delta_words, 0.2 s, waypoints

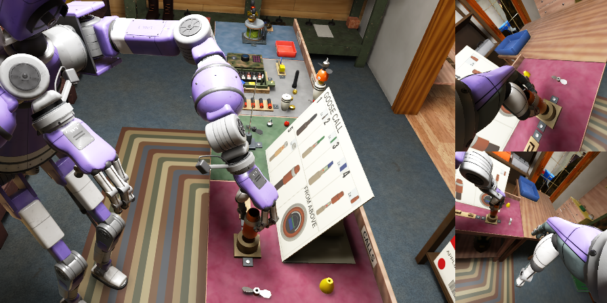R -191 521 463, 0 100 0, 87 0 -49, 96, tips 15 -12 123, 21 106 124, 4 106 125, -13 107 122. L 108 696 532, -1 100 -2, -82 0 57, 27, tips 15 -24 124, 25 -64 125, 5 -66 124, -10 -43 55. Base. Camera 808, 5 67 74, 100 -7 0

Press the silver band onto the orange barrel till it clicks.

R right 1 L left 1 down 1 away 1 tipaway 1 close 1t500501500i500499500m500499500r500501501 B499500500
